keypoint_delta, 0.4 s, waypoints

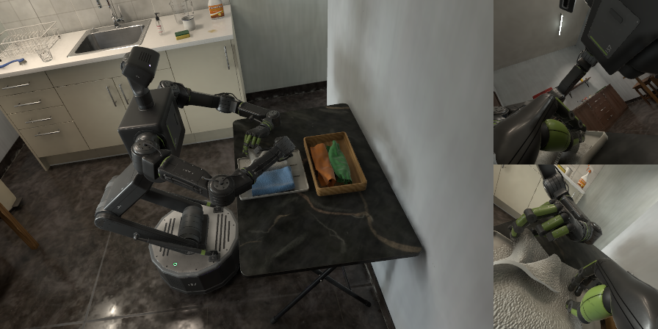R 6 995 1147, 0 98 21, 0 -21 98, 11, tips 15 34 125, 24 60 125, 6 60 126, -10 40 66, -22 39 59. L -145 981 1185, -44 62 -65, 34 78 52, 0, tips 14 -39 126, 25 -49 125, 6 -52 126, -10 -43 56, -22 -42 51. Base. Camera 1029, -10 66 74, 99 15 0

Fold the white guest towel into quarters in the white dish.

R500503500500500494500499503t499499500i500500500m500500499r500500500l500500500 L502500499495500503495500503t501483494i497507497m499507496r500500500l500500500 B500500500
